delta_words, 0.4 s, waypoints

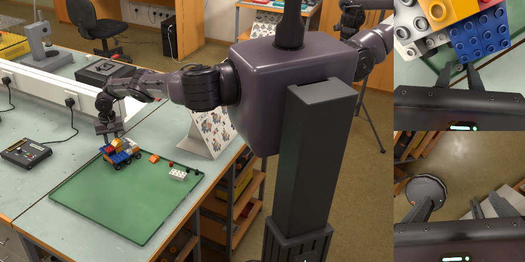R 561 668 1368, 0 100 0, 95 0 32, 110. L -381 941 1267, 0 100 0, -96 0 -28, 28. Base. Camera 970, -2 57 82, 100 3 0

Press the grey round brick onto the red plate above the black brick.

R right 0 tipaway 0 L right 0 tipaway 0 close 28 B500500500
